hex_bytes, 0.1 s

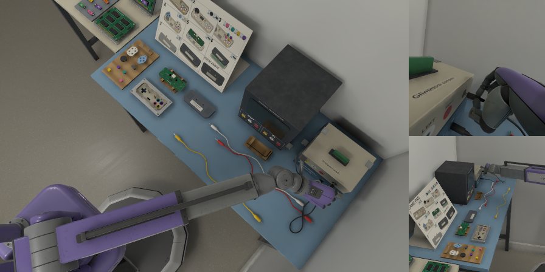R 425 968 104, 59 80 12, 69 -42 -59, 0, tips 17 37 105, 19 56 103, 7 32 72, -8 29 65, -17 31 57. Base. Camera 1056, -2 95 30, 100 2 0

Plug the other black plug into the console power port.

7FE800804800800800FF680A81B7E68067E77E78008008007FD7FF7F0800800800800800800
